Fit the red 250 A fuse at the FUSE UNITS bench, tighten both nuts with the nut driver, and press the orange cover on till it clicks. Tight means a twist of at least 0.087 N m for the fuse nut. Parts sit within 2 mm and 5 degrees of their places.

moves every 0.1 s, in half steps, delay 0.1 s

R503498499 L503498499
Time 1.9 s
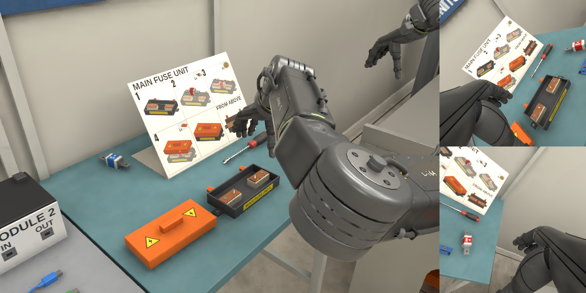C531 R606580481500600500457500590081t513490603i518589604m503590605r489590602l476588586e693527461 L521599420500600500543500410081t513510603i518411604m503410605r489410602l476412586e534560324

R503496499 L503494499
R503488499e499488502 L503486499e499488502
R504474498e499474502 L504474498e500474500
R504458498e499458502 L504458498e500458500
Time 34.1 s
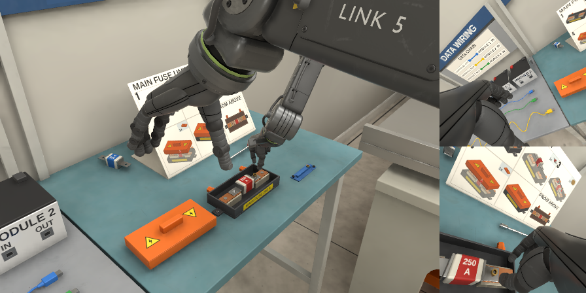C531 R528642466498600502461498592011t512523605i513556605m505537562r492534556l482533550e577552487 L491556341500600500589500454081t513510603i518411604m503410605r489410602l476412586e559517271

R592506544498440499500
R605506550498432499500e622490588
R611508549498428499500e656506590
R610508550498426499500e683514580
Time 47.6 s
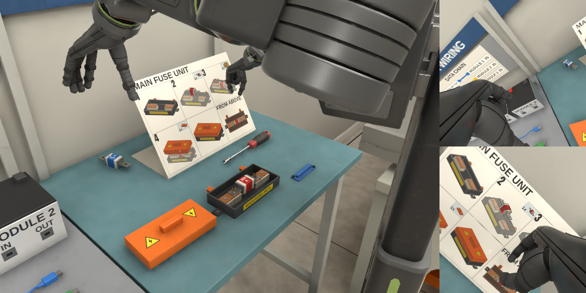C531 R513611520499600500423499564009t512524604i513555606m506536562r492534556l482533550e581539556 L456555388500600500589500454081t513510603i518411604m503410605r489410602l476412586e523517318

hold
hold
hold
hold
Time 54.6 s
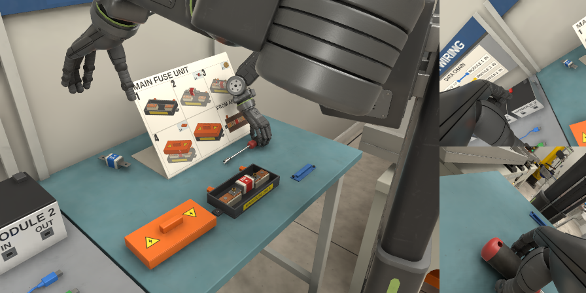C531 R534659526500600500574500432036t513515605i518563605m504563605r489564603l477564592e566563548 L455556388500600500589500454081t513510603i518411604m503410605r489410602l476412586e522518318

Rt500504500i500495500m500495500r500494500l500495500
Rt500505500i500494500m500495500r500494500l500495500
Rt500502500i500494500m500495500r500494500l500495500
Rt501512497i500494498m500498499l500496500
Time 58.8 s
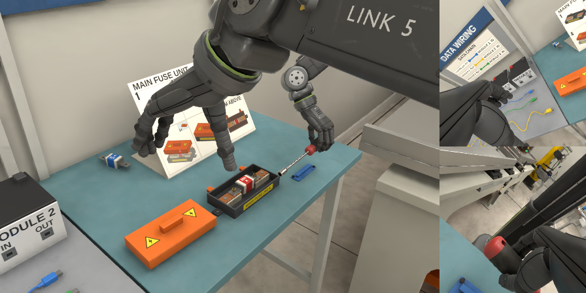C531 R571635479500600500573500432023t512522604i517557605m503557605r489556603l477554592e610549506 L492556341501600500589499454081t513510603i518411604m503410605r489410602l476412586e559518270

hold
hold
hold
hold
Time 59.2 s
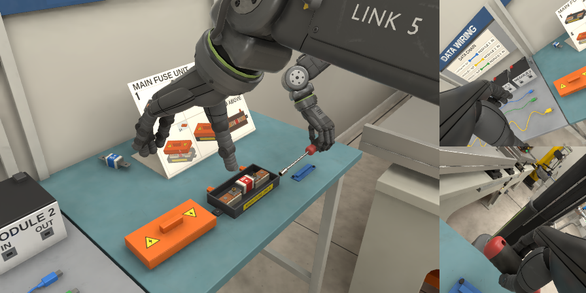C531 R572635478500600500573501432023t512522604i517557605m503557605r489556603l477554592e611549506 L493555340500600500589500454081t513510603i518411604m503410605r489410602l476412586e560518270

hold
hold
hold
R495488490497514498500
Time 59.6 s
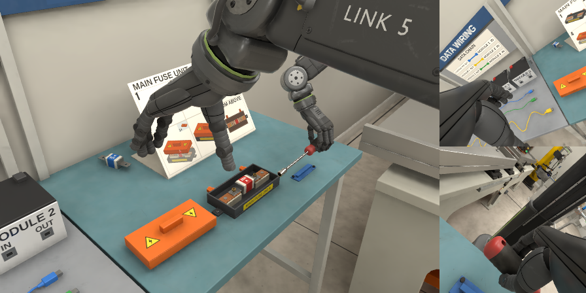C531 R571635478500600500573500432023t512522604i517557605m503557605r489556603l477554592e611549506 L492556341500600500589500454081t513510603i518411604m503410605r489410602l476412586e560517270

R483478482492530493500
R473470474490548489500
R468464469487558487500
R465460465485564486500e508496502
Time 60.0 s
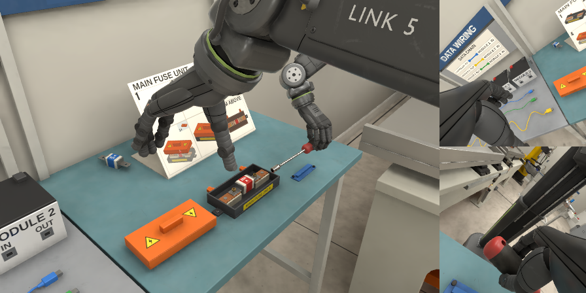C531 R568631475504600496559494419023t512522604i517557605m503557605r489556603l477554592e611549506 L492556341500600500589500454081t513510603i518411604m503410605r489410602l476412586e559518270

R466458463485564486500
R465456462485564486500
R463454464483566485500
R461452464484566483500
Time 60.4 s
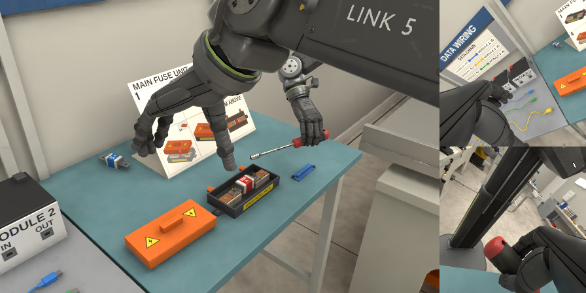C531 R562624468509598485523483404023t512522604i517557605m503557605r489556603l477554592e613549506 L492556341500600500589500454081t513510603i518411604m503410605r489410602l476412586e560517270

R456448464483564482500
R452444464482564480500
R447440463482562480500e512504503
R444432466481562477500e511510502
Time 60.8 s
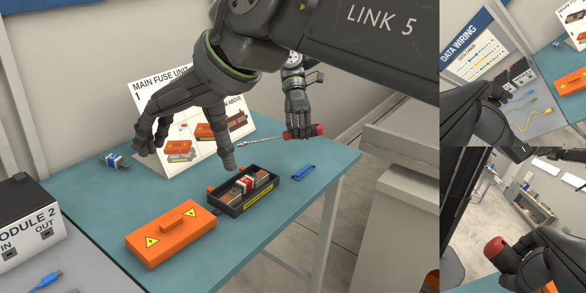C531 R554615462512595471483474405023t512522604i517557605m503557605r489556603l476554592e615548507 L492556341500600500589500454081t513510603i518411604m503410605r489410602l476412586e560518270

R439428465479560473500e507516500
R432420466475558471500e495516497
R426414467474556470500e489514495
R421410468473554467500t500528489r501492497e483512494
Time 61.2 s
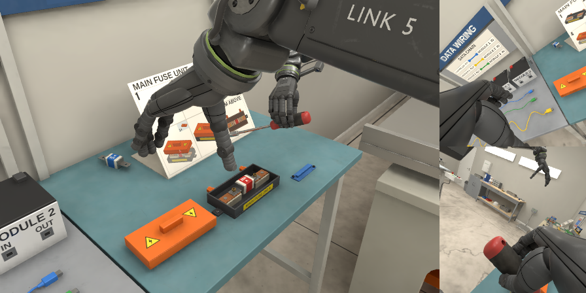C531 R542602455515588455446469421023t512522604i517557605m503557605r489556603l477554592e615550507 L492556341500600500589500454081t513510603i518411604m503410605r489410602l476412586e560517270

R418408469471552466500e470508491
R421416476470550465500e468508490
R426430483468548464500e470516489
R437452497466546460500e475530487
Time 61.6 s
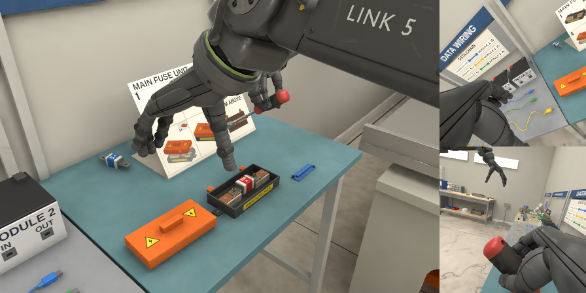C531 R528587450516576437420473447023t512522604i517557605m503557605r489555603l477554592e610552505 L492556341500600500589500454081t513510603i518411604m503410605r489410602l476412586e560518270

R444472508463544461500e482538487
R454494521461540460500e488548486
R462510531458538461500e492552486
R469528540457534460500e497562482
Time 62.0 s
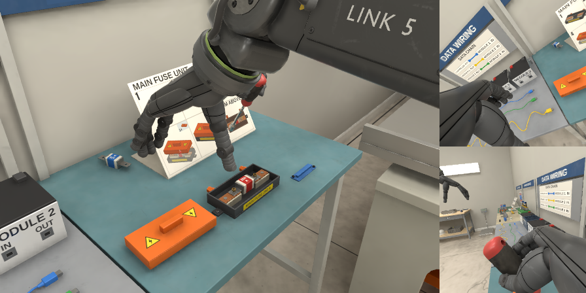C531 R518582451514556418404486474023t512522604i517557605m503557605r489555603l477554592e608559503 L492556340500600500589500454081t513510603i518411604m503410605r489410602l476412586e560517270

R475538546457534460500e500562481
R480546549455532459500e502564478
R482550550456532461500e501564475
R484560546457530462500l500498500e499562471
